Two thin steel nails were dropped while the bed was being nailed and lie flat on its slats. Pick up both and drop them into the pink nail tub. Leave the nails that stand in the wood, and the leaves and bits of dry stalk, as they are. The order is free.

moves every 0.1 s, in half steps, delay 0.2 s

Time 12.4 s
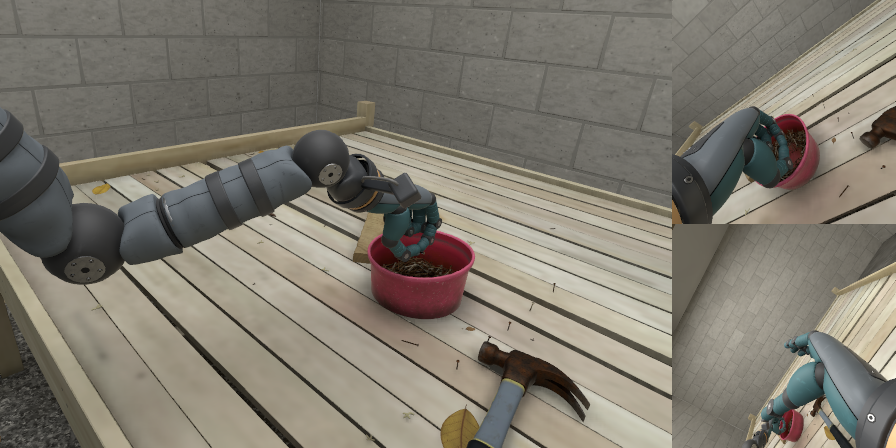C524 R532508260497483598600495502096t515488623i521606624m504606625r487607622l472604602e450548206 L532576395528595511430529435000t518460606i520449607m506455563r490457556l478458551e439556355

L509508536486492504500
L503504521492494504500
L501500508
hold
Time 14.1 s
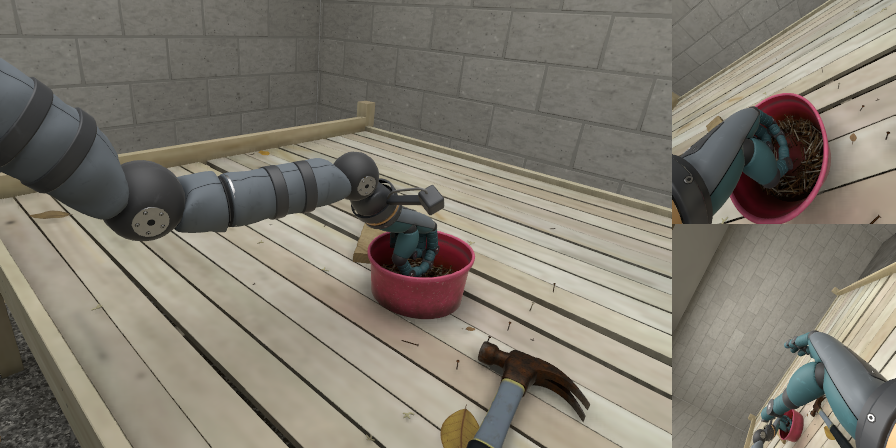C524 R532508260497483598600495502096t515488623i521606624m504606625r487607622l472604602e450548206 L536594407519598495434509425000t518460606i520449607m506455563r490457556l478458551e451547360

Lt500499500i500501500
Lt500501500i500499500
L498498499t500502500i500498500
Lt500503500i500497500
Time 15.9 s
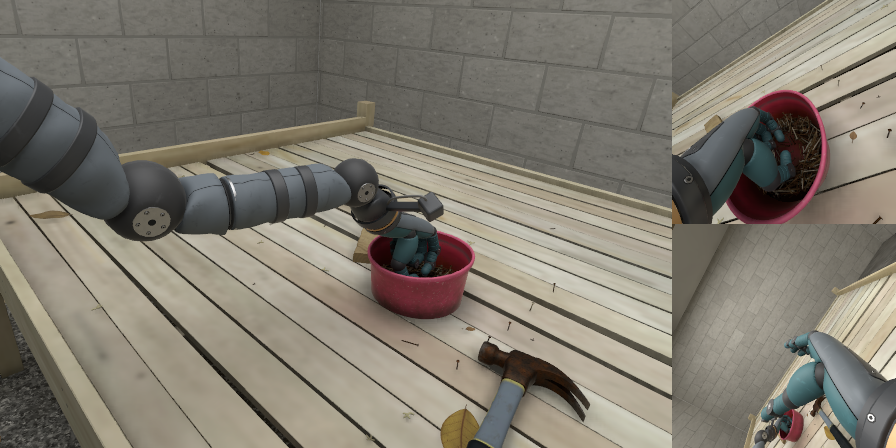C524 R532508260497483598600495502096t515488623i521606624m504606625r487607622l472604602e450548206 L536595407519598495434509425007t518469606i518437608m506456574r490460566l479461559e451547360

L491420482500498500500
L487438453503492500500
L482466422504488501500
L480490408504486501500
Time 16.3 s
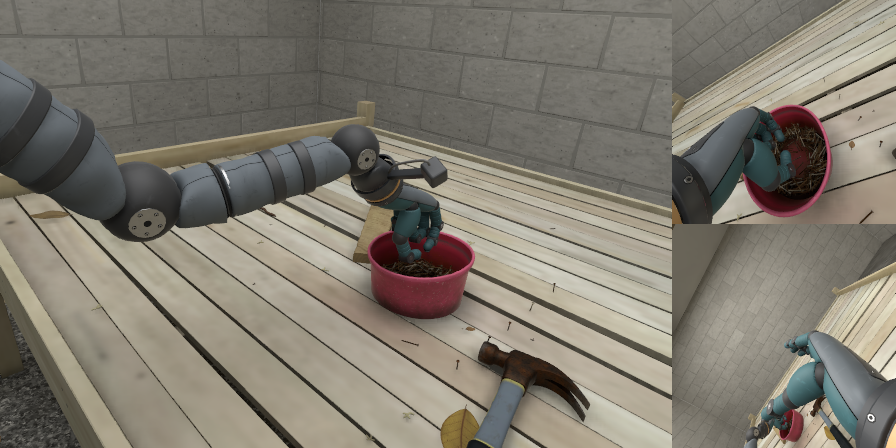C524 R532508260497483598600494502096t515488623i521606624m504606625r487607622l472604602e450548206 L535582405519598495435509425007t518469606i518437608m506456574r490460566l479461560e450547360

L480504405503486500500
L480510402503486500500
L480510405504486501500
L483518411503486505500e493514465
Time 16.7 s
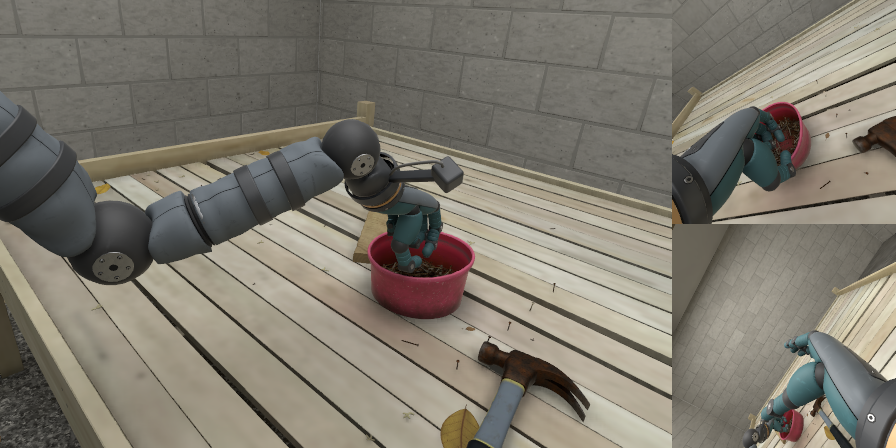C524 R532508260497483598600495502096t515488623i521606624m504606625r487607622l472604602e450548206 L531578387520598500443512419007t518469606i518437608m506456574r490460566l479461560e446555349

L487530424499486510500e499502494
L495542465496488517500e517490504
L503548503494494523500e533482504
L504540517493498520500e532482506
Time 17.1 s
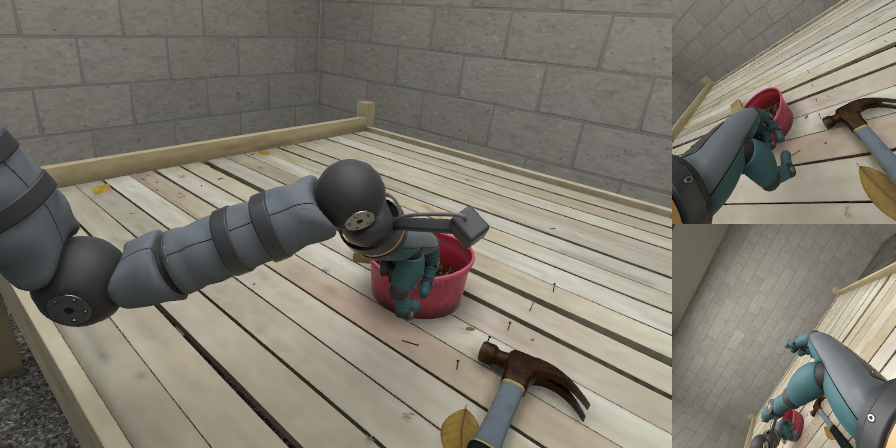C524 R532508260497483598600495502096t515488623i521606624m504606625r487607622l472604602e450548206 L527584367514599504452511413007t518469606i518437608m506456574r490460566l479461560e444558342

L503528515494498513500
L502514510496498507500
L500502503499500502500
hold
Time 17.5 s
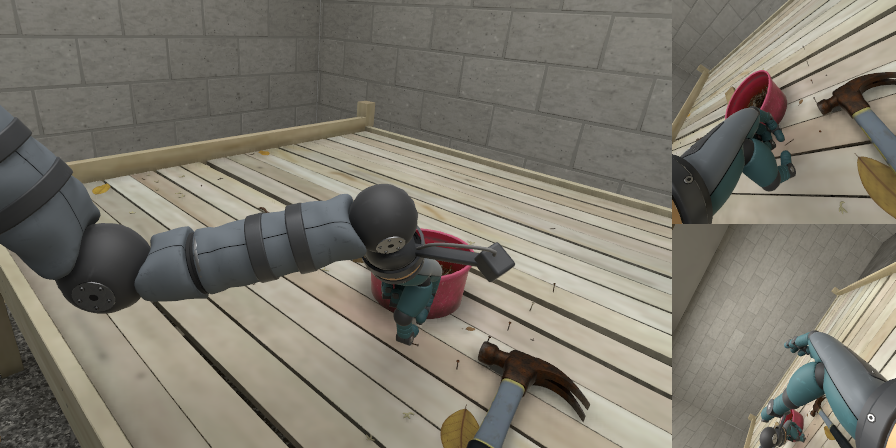C524 R532508260497483598600495502096t515488623i521606624m504606625r487607622l472604602e450548206 L528592370500600500454500411007t518469606i518437608m506456574r490460566l479461560e449555343

hold
hold
L501510506
L503522513500498500500
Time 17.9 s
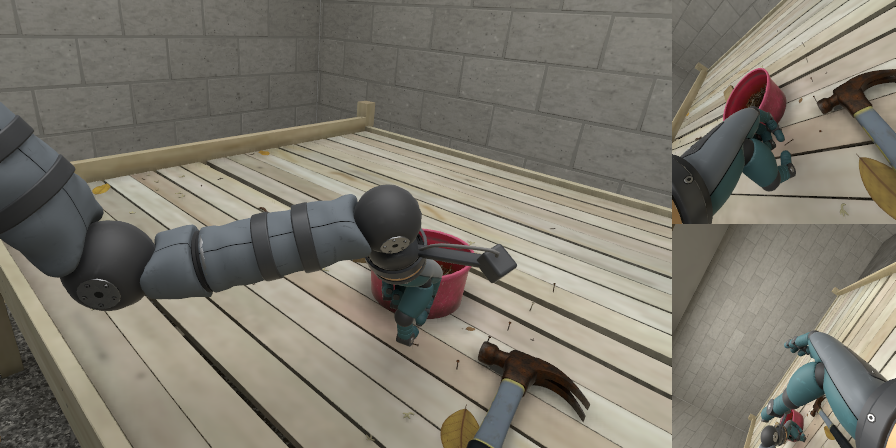C524 R532508260497483598600495502096t515488623i521606624m504606625r487607622l472604602e450548206 L528592370500600500454500411007t518469606i518437608m506456574r490460566l479461560e449556343

L503530518500496500500
L502534520500496500500
L502530517
L503522513
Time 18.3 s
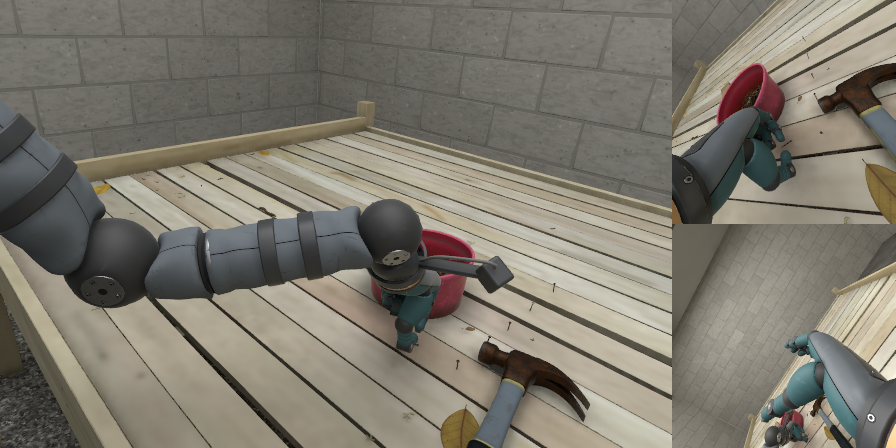C524 R532508260497483598600495502096t515488623i521606624m504606625r487607622l472604602e450548206 L529599374500600500456500410007t518469606i518437608m506456574r490460566l479461560e450555343

L501518508
L499514507
L501510506
L500506503
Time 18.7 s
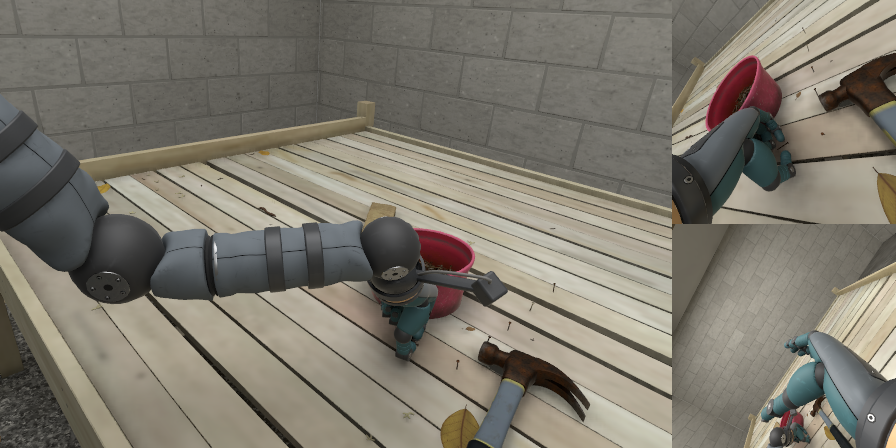C524 R532508260497483598600495502096t515488623i521606624m504606625r487607622l472604602e450548206 L529603376500600500456500410007t518469606i518437608m506456574r490460566l479461560e451554344

L499506502i499499501
L497506500
hold
Lt500500501i499498502
hold
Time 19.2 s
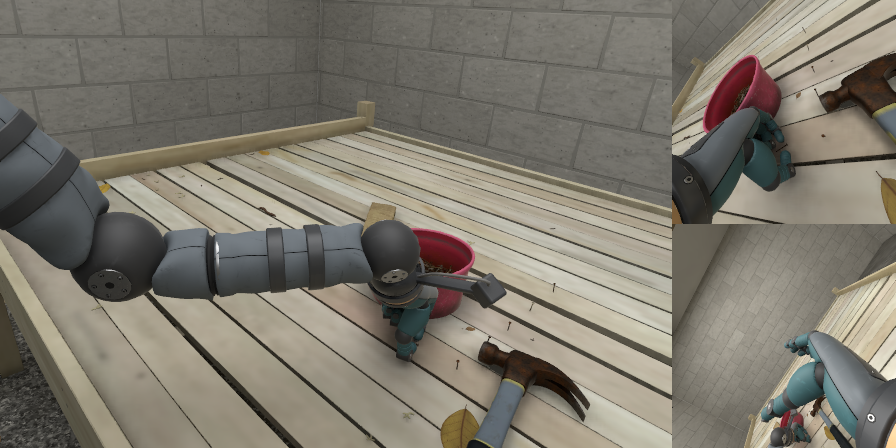C524 R532508260497483598600494502096t515488623i521606624m504606625r487607622l472604602e450548206 L530603376501600500456500410006t517468606i518439607m506456574r490460566l479461560e451554344

hold
Lt500495500i500504501
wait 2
Li500505500
Lt500499500
Lt500499500i500504500
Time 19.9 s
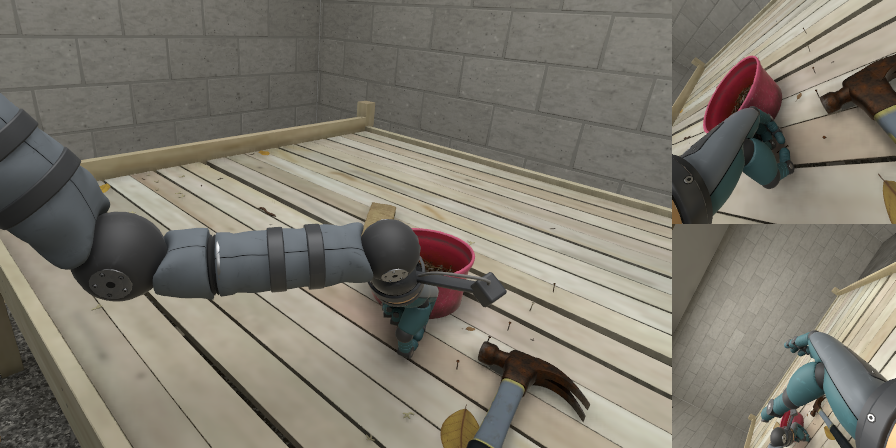C524 R532508260497483598600495502096t515488623i521606624m504606625r487607622l472604602e450548206 L530603377501600500456501410000t517464606i518442607m506456574r490460566l479461560e451554344

Lt500498500i500504500
Lt500497500i500504501
Lt500497500
Lt500496500i500502501
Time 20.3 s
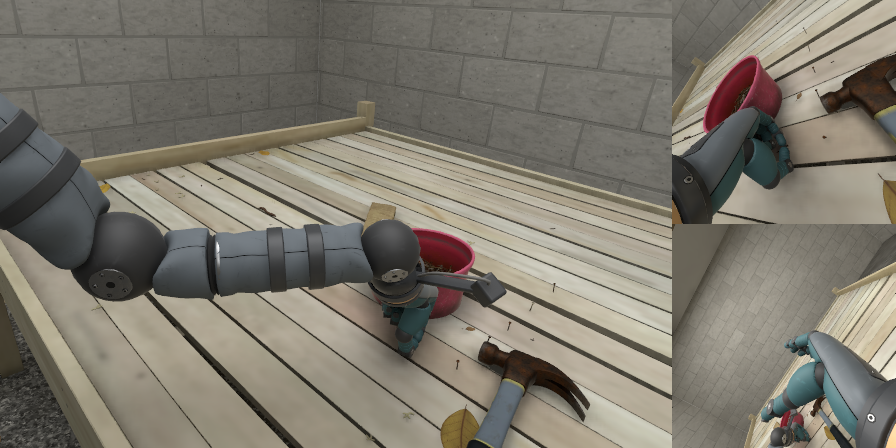C524 R532508260497483598600494502096t515488623i521606624m504606625r487607622l472604602e450548206 L530603377501600500456501410000t517462606i519446607m506456574r490460566l479461560e451554344

Lt500496500
Lt500499499i500501499
Lt501497498i501504498m500500497r500500498l500499498
Lr500500497l500500497
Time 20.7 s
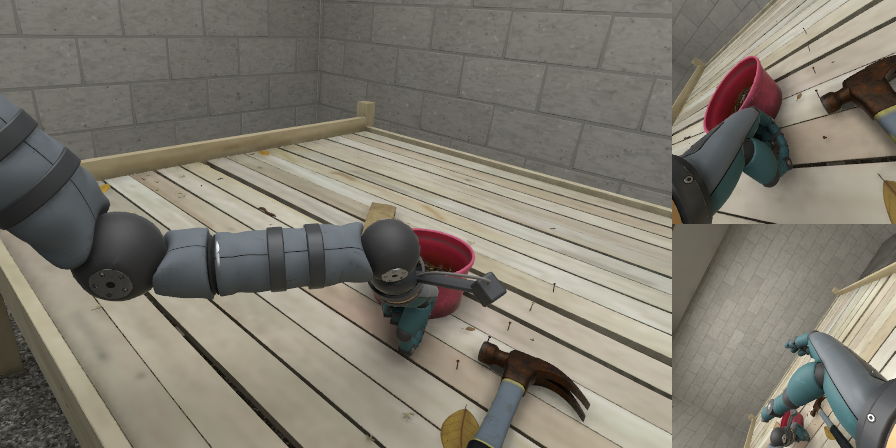C524 R532508260497483598600494502096t515488623i521606624m504606625r487607622l472604602e450548206 L530603377501600500456501410000t517460607i519447608m506456574r490460566l479461560e451554344

L494502495m500500497
L493494489m500500497r500500497l500500498
L495488488t500497498m500500497r500500497l501499498
L496482489m500500497l501499498
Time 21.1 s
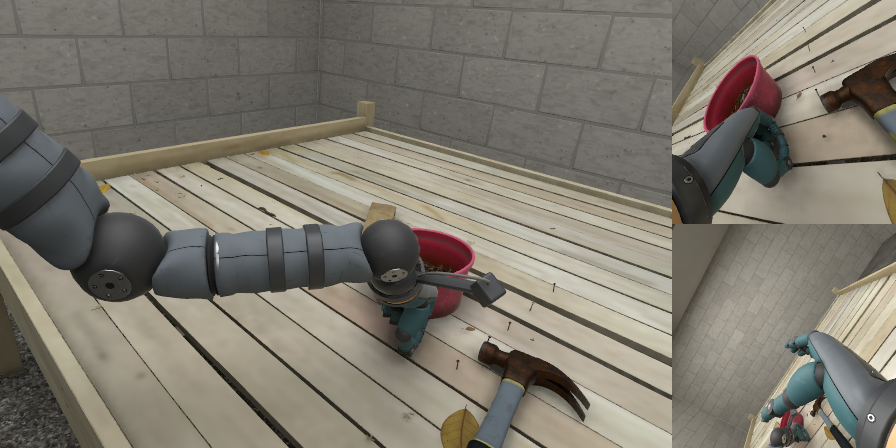C524 R533508260497483598600495502096t515488623i521606624m504606625r487607622l472604602e450548206 L529603376500600500456500410000t518460606i520448607m507456571r490460563l479461557e451554344

L495476488t500496498i500504498m500500497r500500497l501499498
L496472486m500500497l500500498
L496470483m500500497r500499497l500500498
L494466482m500500497l500500498
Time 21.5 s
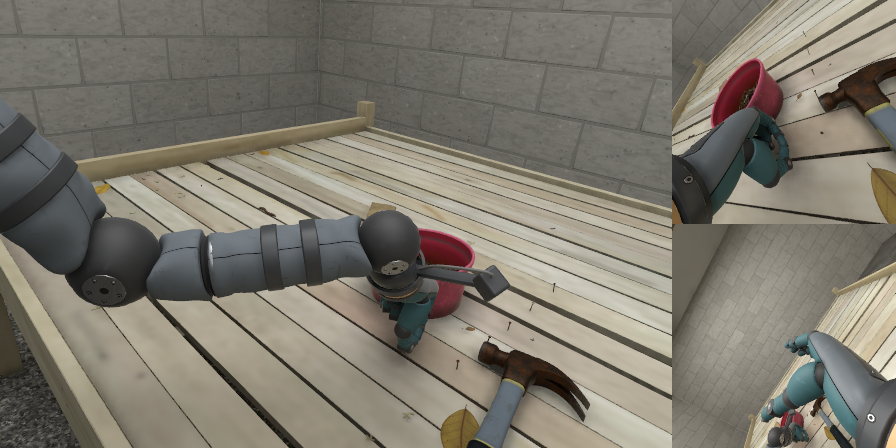C524 R532508260497483598600495502096t515488623i521606624m504606625r487607622l472604602e450548206 L529599374500600500456500410000t518460606i519448607m507456567r490460560l479460554e450555343

L494472485r500499498l500499498
L498486493m500499498
Lr499499499
Lr499499499l500499499
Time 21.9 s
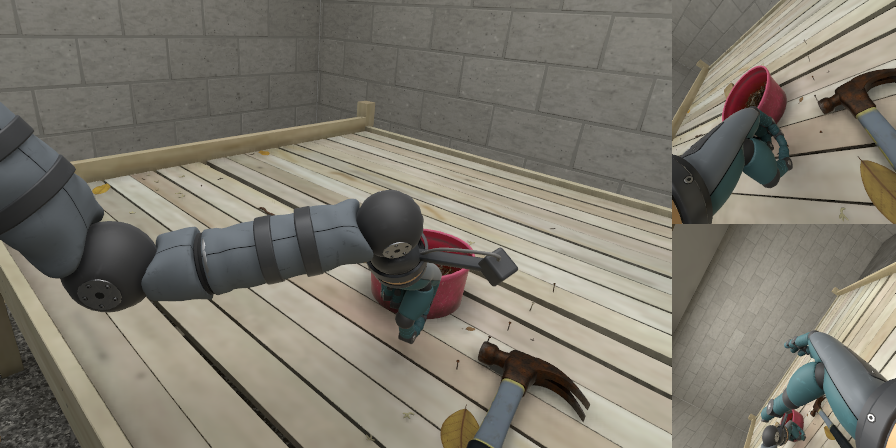C524 R532508260497483598600494502096t515488623i521606624m504606625r487607622l472604602e450548206 L528593370500600500456500410000t517460606i519448608m507456564r491459557l479459552e450555342

hold
L498490499503498497500r500499499
L497476500505500491500
L496458499508500484500
L496440502512500476500
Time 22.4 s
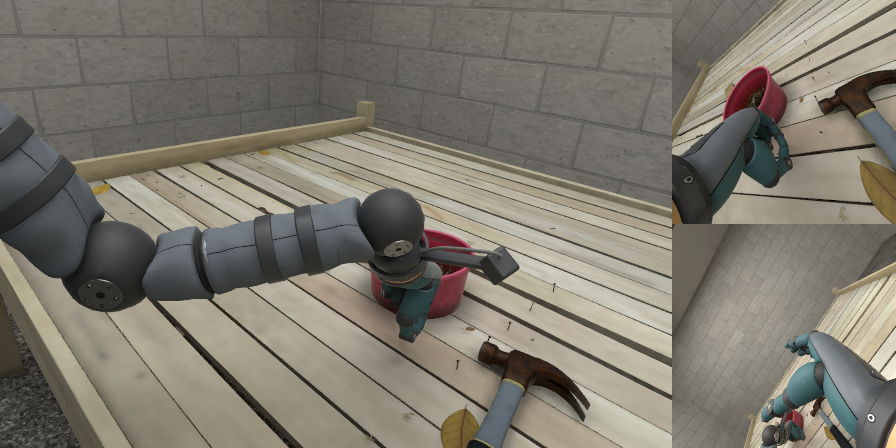C524 R532508260497483598600495502096t515488623i521606624m504606625r487607622l472604602e450548206 L528592370502600501457502410000t517460606i519448608m507455563r490458556l478458551e449556342

L497436516515502473500
L502442541515502473500
L507458566511500478500e488494539
L512480583506500487500
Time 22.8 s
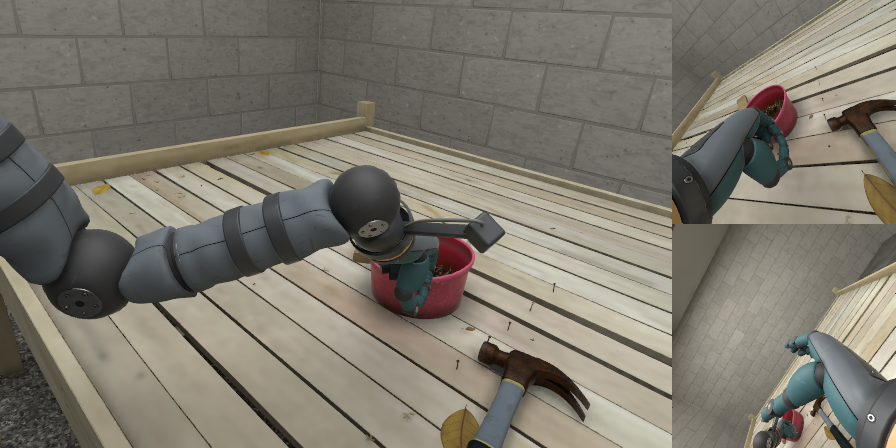C524 R532508260497483598600494502096t515488623i521606624m504606625r487607622l472604602e450548206 L528579373520597510458518411000t517460606i519448608m507455563r490457556l478458551e443558344

L514496590504502493500
L515502588500502497500
L514504580497502500500
L512508570493502505500
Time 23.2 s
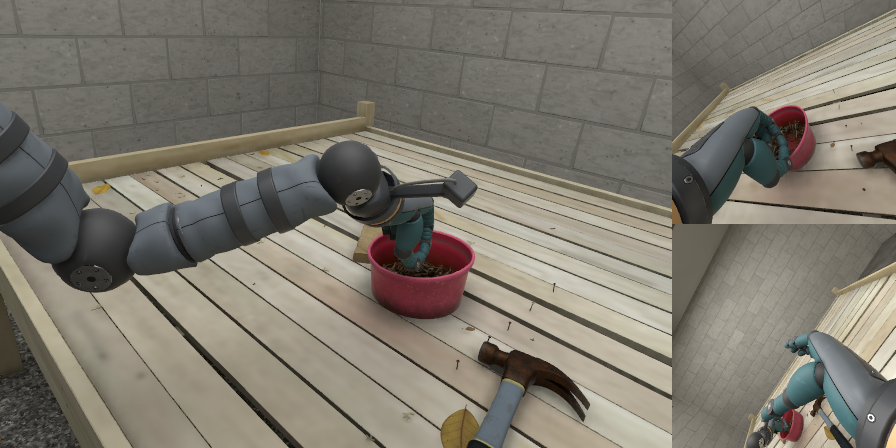C524 R532508260497483598600495502096t515488623i521606624m504606625r487607622l472604602e450548206 L532575392529595514459526412000t517460606i519448608m507455563r490457556l478458551e444554354

L509510555492500506500
L508508540494500508500
L504504524
L499500510499500502500
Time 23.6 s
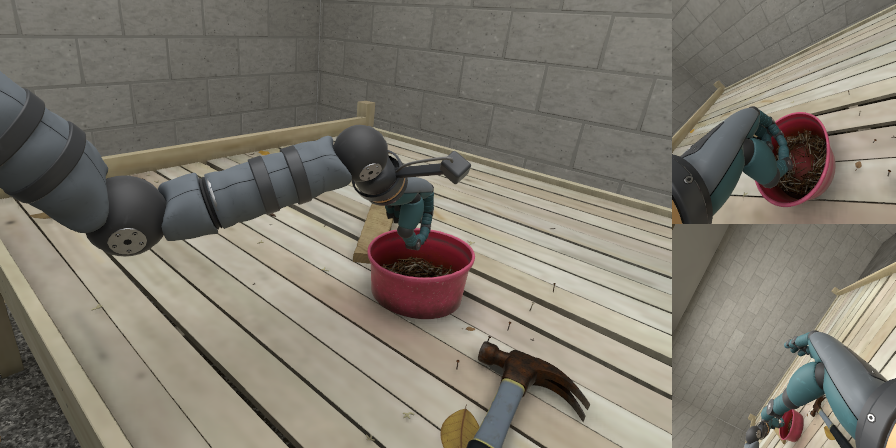C524 R532508260497483598600495502096t515488623i521606624m504606625r487607622l472604602e450548206 L535578406525596509457519412000t517460606i519448608m507455563r490457556l478458551e449548360

hold
hold
hold
hold
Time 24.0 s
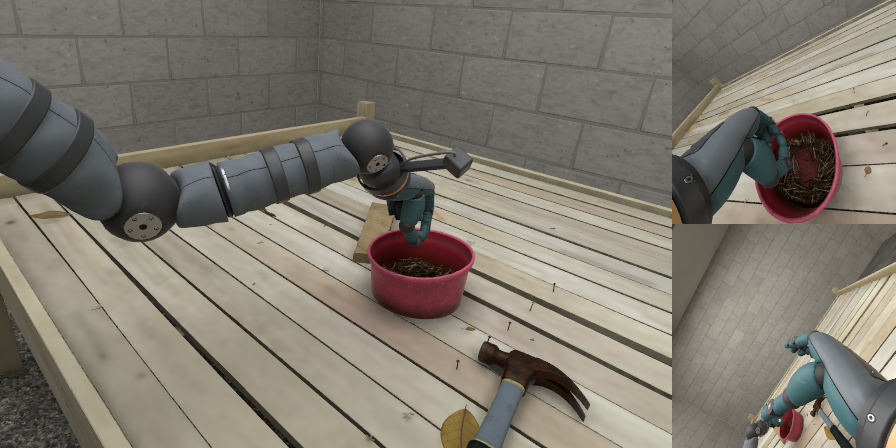C524 R532508260497483598600495502096t515488623i521606624m504606625r487607622l472604602e450548206 L535578408523597508457517411000t517460606i519448608m507455563r490457556l478458551e450547360

hold
L501502498499510502500
L504508498495520503500
L507516501493526505500
L510520501493528505500
L508532499493524505500
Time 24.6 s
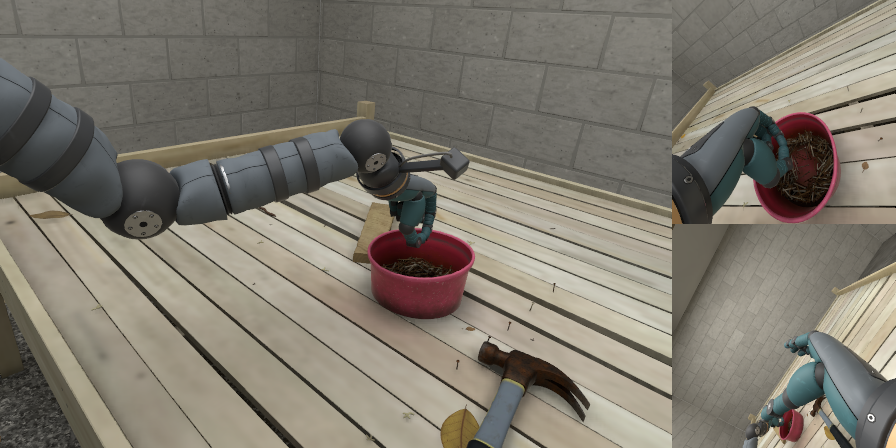C524 R532508260497483598600495502096t515488623i521606624m504606625r487607622l472604602e450548206 L536580408522598503448514416000t517460606i519448608m507455563r490457556l478458551e450546362

L506542499495518503500
L503546500497510500500
L501542498
L500534497
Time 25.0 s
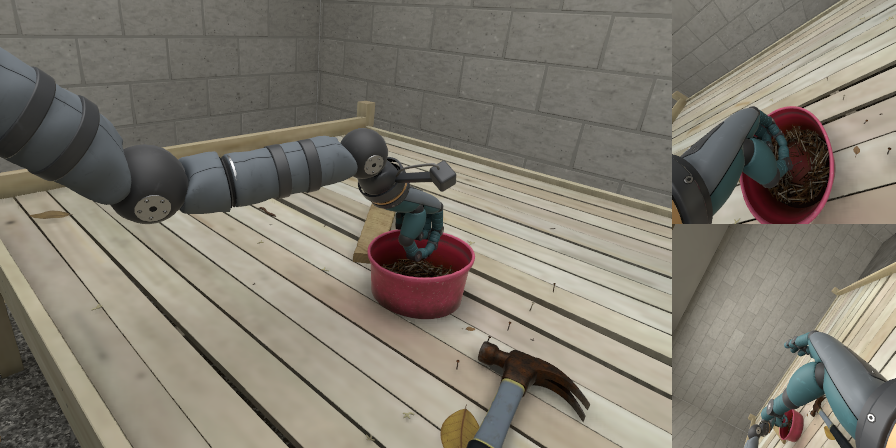C524 R532508260497483598600495502096t515488623i521606624m504606625r487607622l472604602e450548206 L538588408518598495434508425000t517460606i519448608m507455563r490457556l478458551e452543364

L500524497
hold
L498500499t500497498i500502498m500500502r500501502l500501501
Lt500499500i500499500m500501505r500503503l501503503
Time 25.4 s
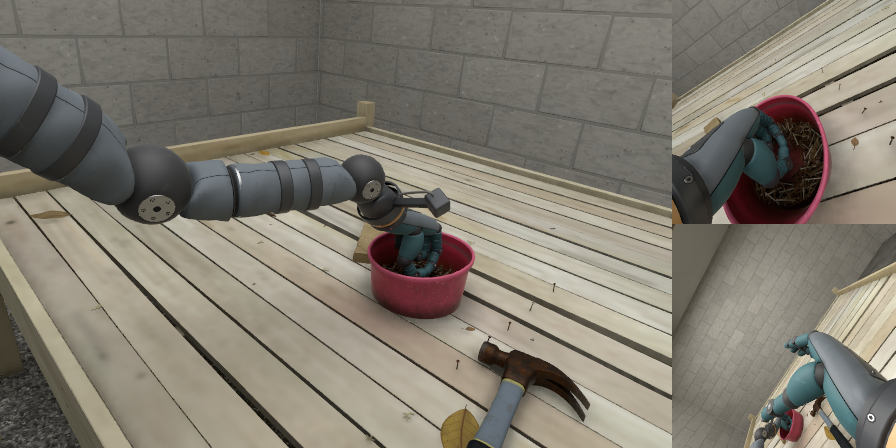C524 R532508260497483598600495502096t515488623i521606624m504606625r487607622l472604602e450548206 L538595408519598495434509425000t517460606i519448608m507455563r490457556l478458551e453543363

Lt500503500i499496500m500501504r500502506l501502505
Lt500509500i499491500m500501507r500501504
Lt500509501i499491500m500500504r500500503l500500502
Lt500506500m499499504r500500502l500500503
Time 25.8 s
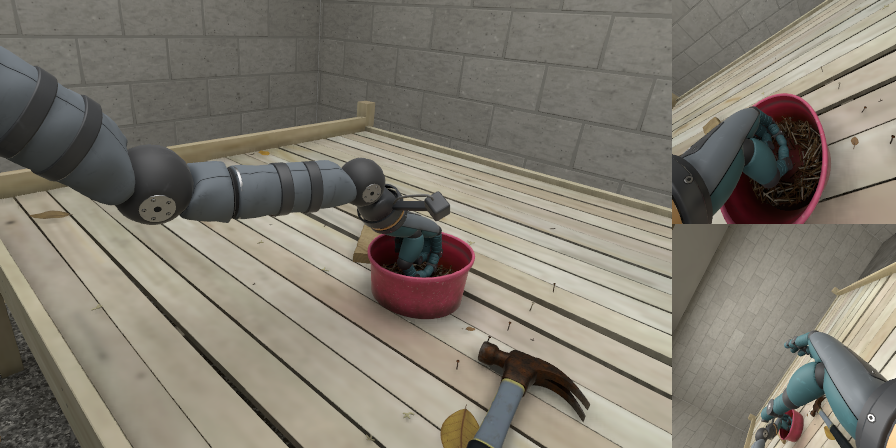C524 R532508260497483598600495502096t515488623i521606624m504606625r487607622l472604602e450548206 L538595408519598495434509425000t517461606i519446608m507456567r490460560l479461554e453543363

Lm499500502r500500502
Lm500500502r500500502l500500503
Lm500500502r500500502
Lm500500502r500500502
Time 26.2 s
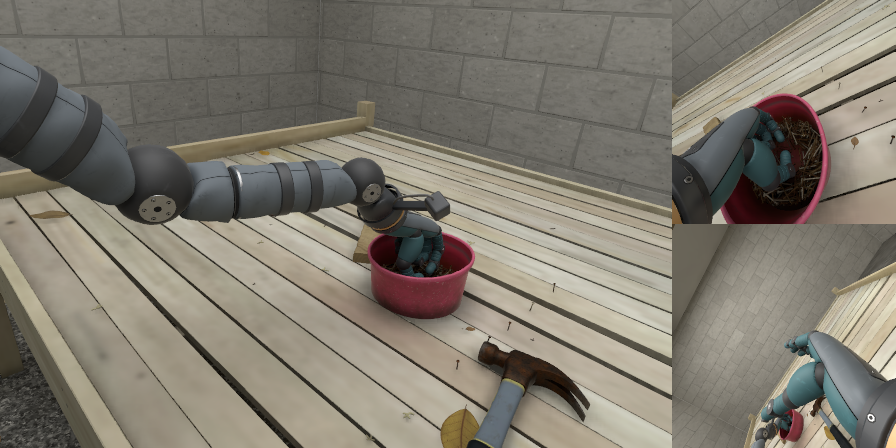C524 R532508260497483598600495502096t515488623i521606624m504606625r487607622l472604602e450548206 L538595408519598495434509425007t517469606i518438608m506456573r490460564l478461558e453543363

Lr500500502l501500501
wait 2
L497478497
L496452499
L494426501
L491410498t500503500i499497500
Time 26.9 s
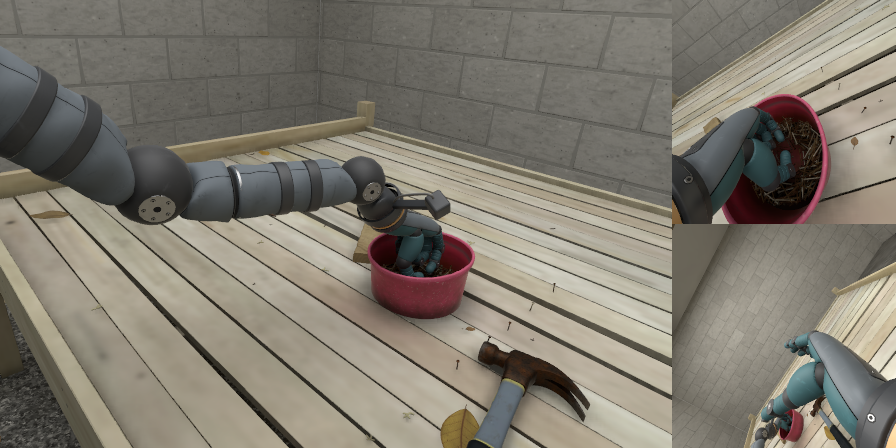C524 R533508260497483598600495502096t515488623i521606624m504606625r487607622l472604602e450548206 L538592408519598495434509425007t517469606i518437608m506456574r490460566l479461560e452544364

L484404492504504498500t500509500i499492500
L470410483508506496500t499510500i498489500
L453424469514510496500t499509501i499491500
L438436459521514494500t499505500e430526515
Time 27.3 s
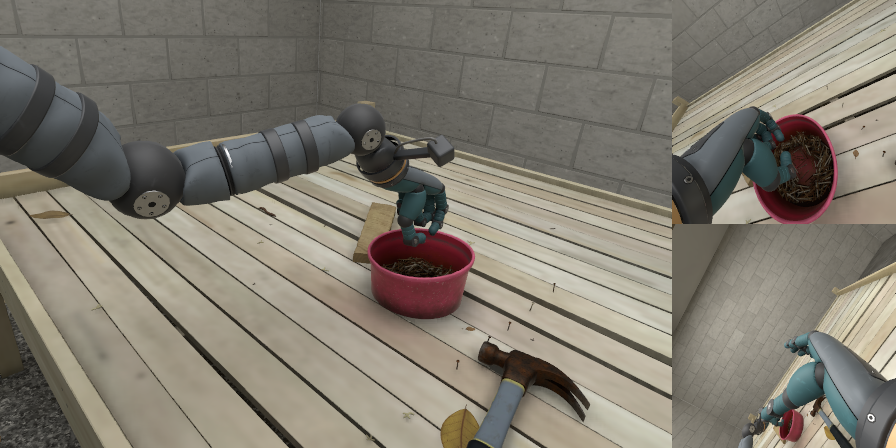C524 R532508260497483598600495502096t515488623i521606624m504606625r487607622l472604602e450548206 L536573407520598497433512427015t517474606i517432608m506456574r490460566l479461560e447544367

L432444451523516491500e420526514
L430450450523516491500e424522507
L433454455521516494500
L441460459518514494500
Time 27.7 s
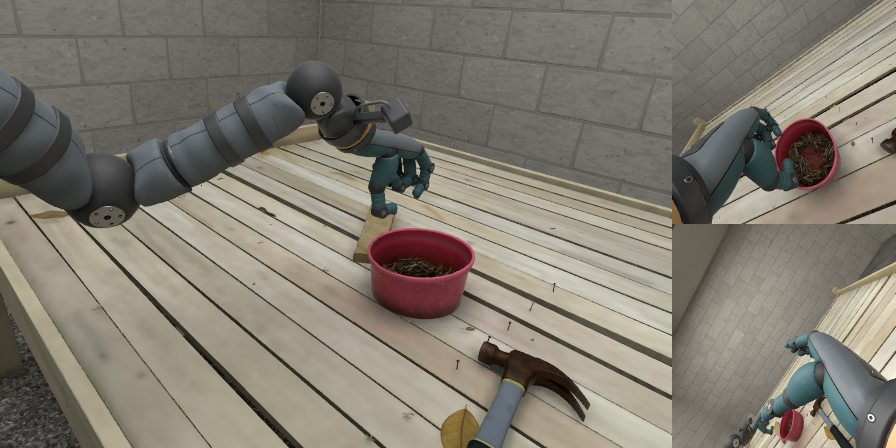C524 R532508260497483598600494502096t515488623i521606624m504606625r487607622l472604602e450548206 L522559398526596511427527437025t516481606i516426608m506456574r490460566l479461560e430550369

L454470467515510494500
L467478477511508496500
L482488490
hold
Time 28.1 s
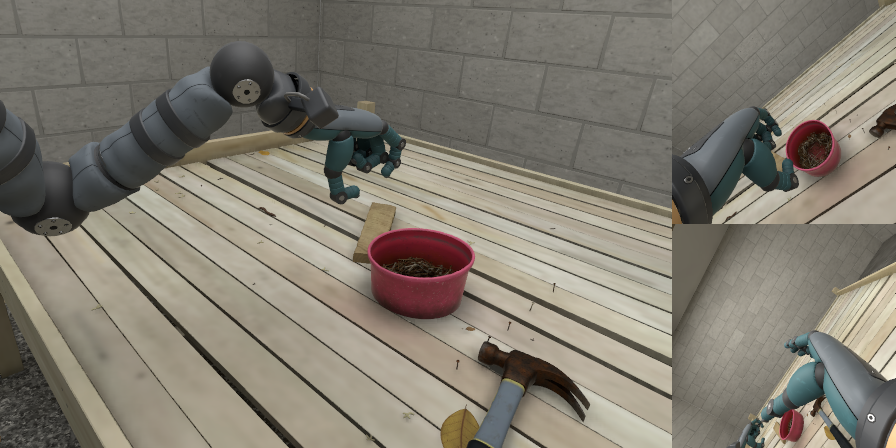C524 R532508260497483598600494502096t515488623i521606624m504606625r487607622l472604602e450548206 L512551391531593520424537447025t516481606i516426608m506456574r490460566l479461560e421552369

L498500499500500500500
hold
hold
hold
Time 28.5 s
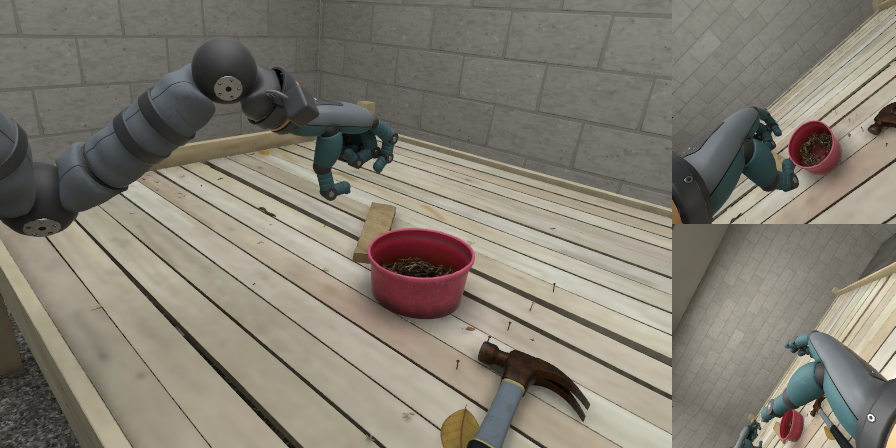C524 R532508260497483598600495502096t515488623i521606624m504606625r487607622l472604602e450548206 L510550390533592522423539449025t516481606i516426608m506456574r490460566l479461560e419552369

hold
hold
hold
hold
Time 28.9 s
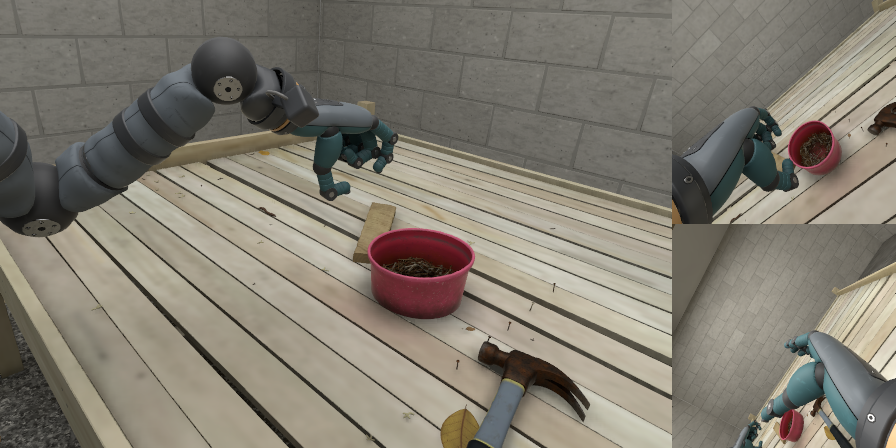C524 R532508260497483598600495502096t515488623i521606624m504606625r487607622l472604602e450548206 L510550390533592521423539449025t516481606i516426608m506456574r490460566l479461560e419552369

hold
hold
hold
hold
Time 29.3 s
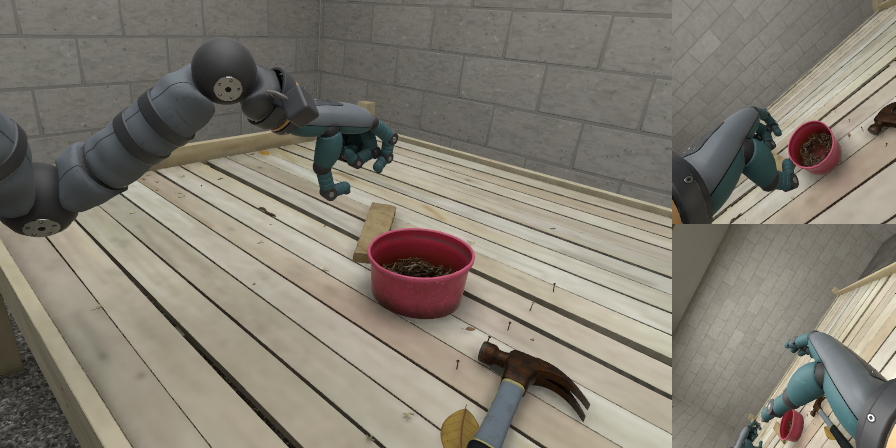C524 R532508260497483598600495502096t515488623i521606624m504606625r487607622l472604602e450548206 L510550390532592521423539449025t516481606i516426608m506456574r490460566l479461560e419552369

done
